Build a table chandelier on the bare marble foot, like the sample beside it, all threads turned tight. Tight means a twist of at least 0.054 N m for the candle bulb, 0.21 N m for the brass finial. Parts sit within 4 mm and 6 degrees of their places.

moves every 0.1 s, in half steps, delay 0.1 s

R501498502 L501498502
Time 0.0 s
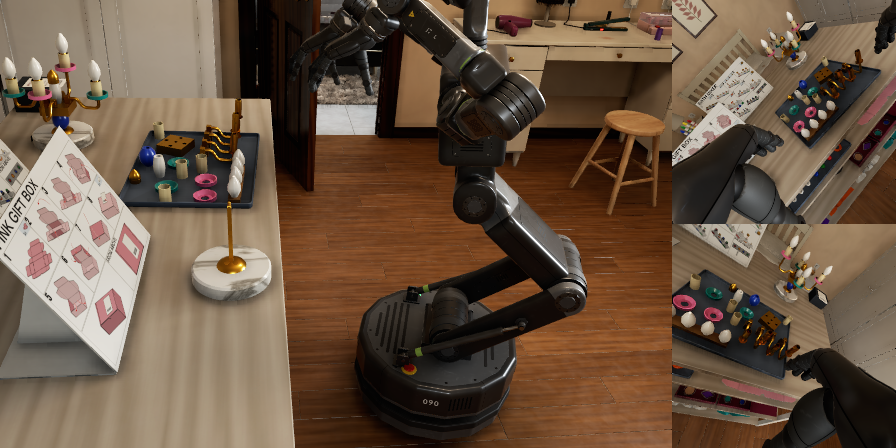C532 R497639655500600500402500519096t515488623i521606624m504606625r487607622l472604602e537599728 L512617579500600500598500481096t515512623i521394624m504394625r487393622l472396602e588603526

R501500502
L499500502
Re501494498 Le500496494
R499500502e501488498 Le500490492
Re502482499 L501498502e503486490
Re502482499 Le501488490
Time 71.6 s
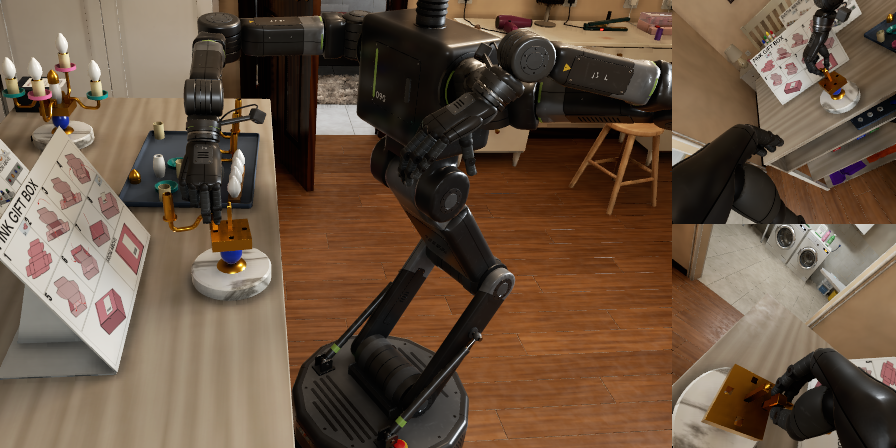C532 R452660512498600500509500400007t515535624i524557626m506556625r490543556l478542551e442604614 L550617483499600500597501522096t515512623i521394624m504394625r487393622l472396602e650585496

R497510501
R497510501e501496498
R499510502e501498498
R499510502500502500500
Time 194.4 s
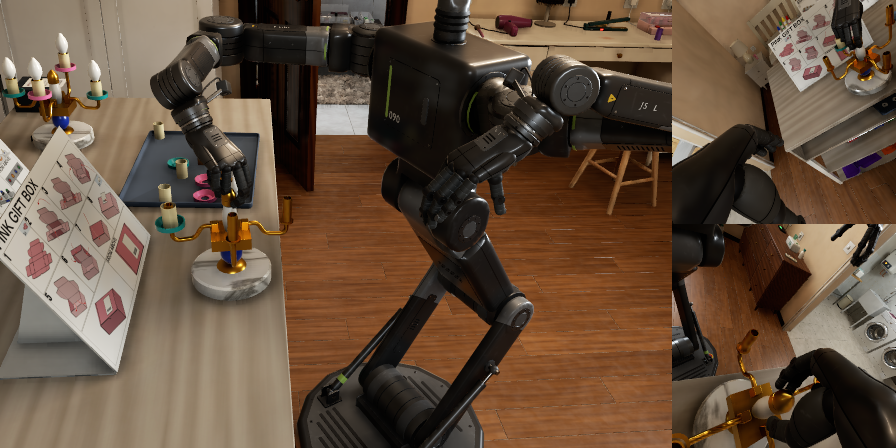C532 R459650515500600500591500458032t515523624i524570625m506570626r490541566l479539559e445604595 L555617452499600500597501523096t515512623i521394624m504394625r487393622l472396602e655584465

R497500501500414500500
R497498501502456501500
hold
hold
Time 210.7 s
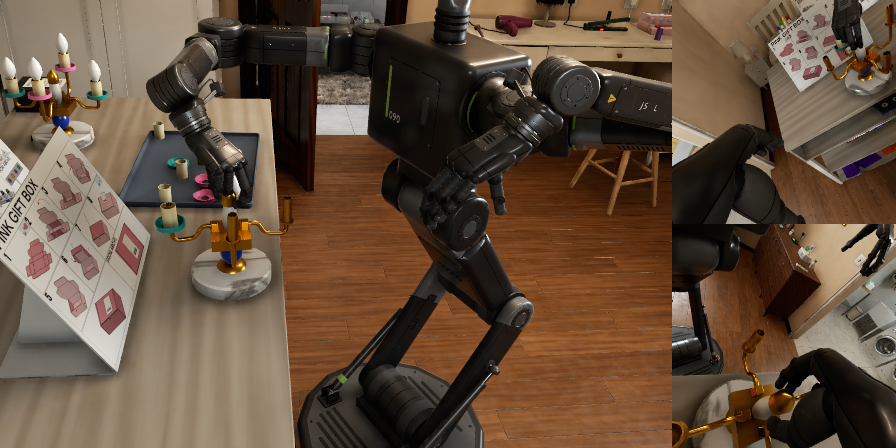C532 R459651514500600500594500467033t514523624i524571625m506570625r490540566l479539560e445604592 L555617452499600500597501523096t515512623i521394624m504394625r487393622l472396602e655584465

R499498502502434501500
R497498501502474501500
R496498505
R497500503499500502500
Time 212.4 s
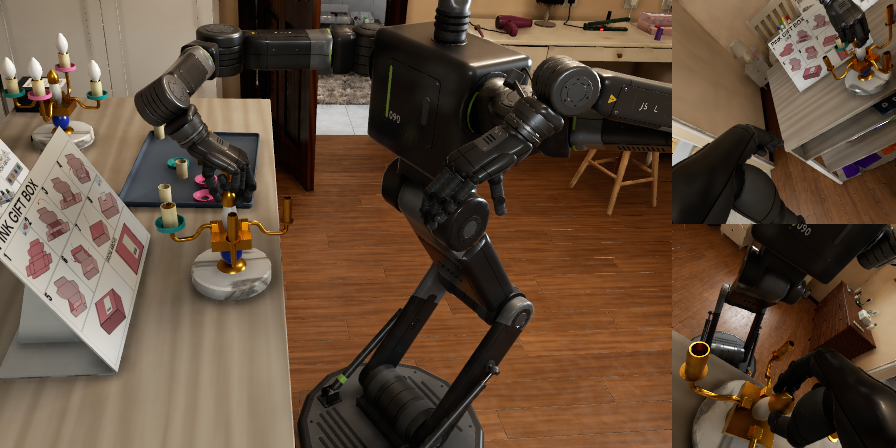C532 R459651514500600500600500505021t515528624i524563625m507565625r491540564l479539557e446602585 L555617452499600500597501523096t515512623i521394624m504394625r487393622l472396602e655584465

R499498502500604500500r500500497
R499498502500616500500t500508498i499496499m499495498l500500498e493486609
R497498501498618499500t501509498i499495499m499493498r499500497l500500498
R497498501497614501500l500500498e506460589
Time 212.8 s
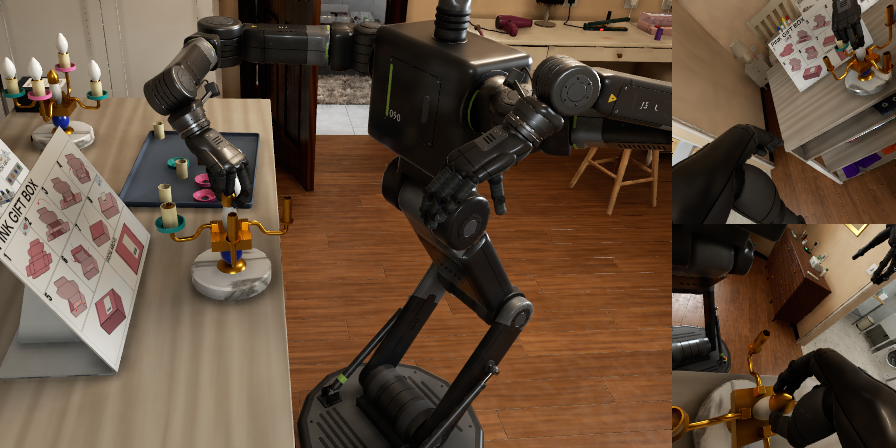C532 R460651515500600501581501441020t515529624i524563625m506565625r491540561l479539555e445600604 L555617452500600500597500522096t515512623i521394624m504394625r487393622l472396602e655585465

R497498501497606501500t502509498r500501497l500501498
R496498501498590499500l500501498e511442542
R496498501498580499500r500501498
R495498503500576500500r500501498l500501499
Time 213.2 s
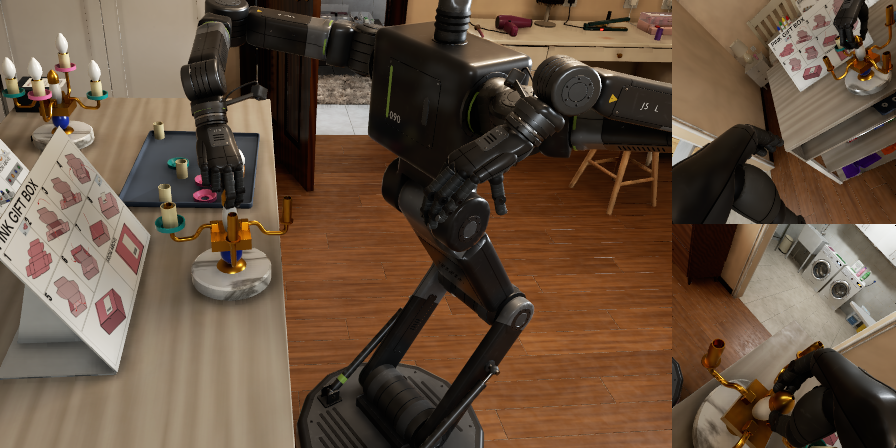C532 R460651514500600500525500403020t516529624i524563625m506565625r490541558l479541552e447590614 L556617452499600500597501523096t515512623i521394624m504394625r487393622l472396602e655584465

R497500503502576501500e504478501
R497500503502576501500
R497500503499580502500t500509497r499502499l500501499
R495500503499590502500
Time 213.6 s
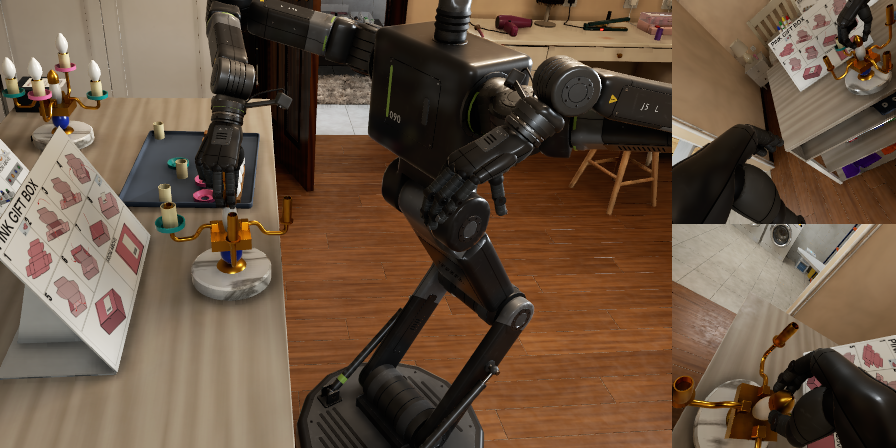C532 R460651514501600501474501403020t516530624i524564625m506565625r490542556l478541551e447586613 L556617452499600500597501523096t515512623i521394624m504394625r487393622l472396602e655584465

R495500503501600503500
R495500503502608501500
R495500503502616501500e504484392
R494500504502618501500
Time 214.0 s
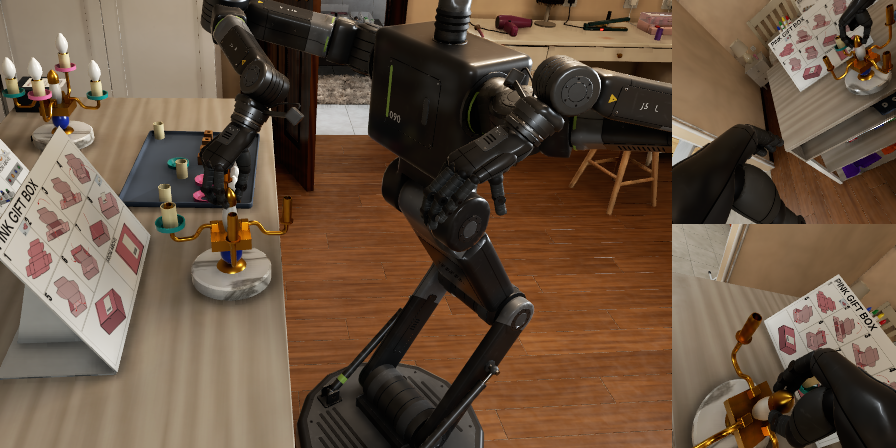C532 R460651514501600500419500442020t516529623i524563625m506565625r490543555l478542551e447585597 L556617452499600500597501523096t515512623i521394624m504394625r487393622l472396602e655584465

R496498505502618501500t499508498m500495498
R498500506502618501500t498510498m500495498e526492391
R498500506502618501500e541458396
R498498506502618501500e545454408
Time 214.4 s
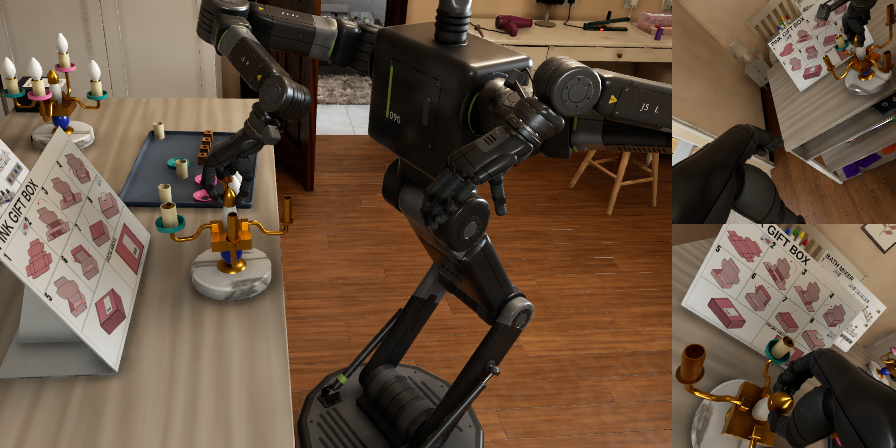C532 R459651514500600500402500518020t516528624i524563625m506564625r490543555l478542551e452582576 L555617452500600500597501523096t515512623i521394624m504394625r487393622l472396602e655584465

R498498506502612501500t499511497e542466425
R499500504502574501500e528480453
R499498504500532500500
hold
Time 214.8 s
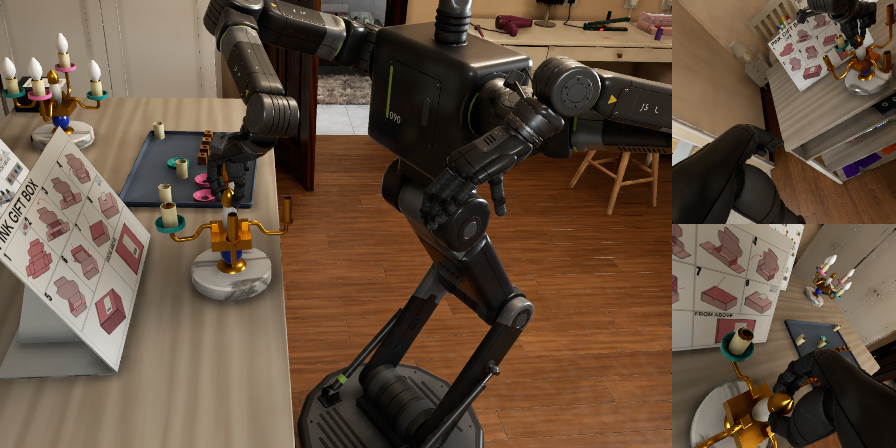C532 R459651514499600501430499572020t514528624i524562625m506564625r490543555l478542551e457577566 L556617452499600500597501523096t515512623i521394624m504394625r487393622l472396602e655584465

hold
R501498504501500498500
hold
hold
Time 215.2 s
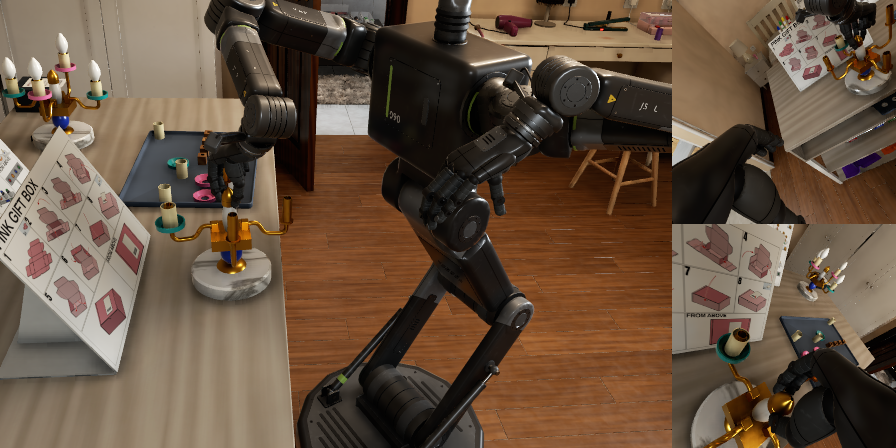C532 R459651514499600500431499573020t514528624i524562625m506564625r490543555l478542551e457577566 L555617452500600500597500522096t515512623i521394624m504394625r487393622l472396602e655584465

R499498502500500500500
hold
hold
hold
